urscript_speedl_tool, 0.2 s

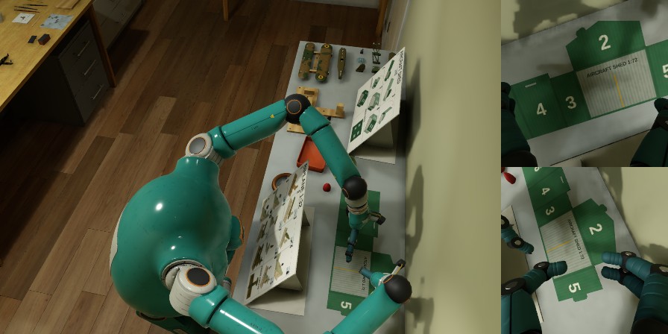R 364 1291 650, 5 85 52, 83 25 -49, 45, tips 0 -31 129, 12 30 130, -12 30 130. L 346 1307 812, 24 96 -15, -56 1 -83, 126, tips 0 102 126, 12 -102 129, -12 -102 129. Base. Camera 1393, -1 76 65, 100 2 0

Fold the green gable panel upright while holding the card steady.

speedl(in_tool([-0.052, 0.048, 0.133, 0.02, -0.10, 0.02]), a=5) # right
rq_move(164) # right
set_thumb([0.000, 0.000, 0.000]) # right
set_index([0.000, 0.000, 0.000]) # right
set_middle([0.000, 0.000, 0.000]) # right
speedl(in_tool([-0.027, 0.024, 0.157, 0.04, -0.10, 0.01]), a=5) # left
rq_move(0) # left
set_thumb([0.000, 0.000, 0.000]) # left
set_index([0.000, 0.000, 0.000]) # left
set_middle([0.000, 0.000, 0.000]) # left
set_base([0.000, 0.000, 0.00])
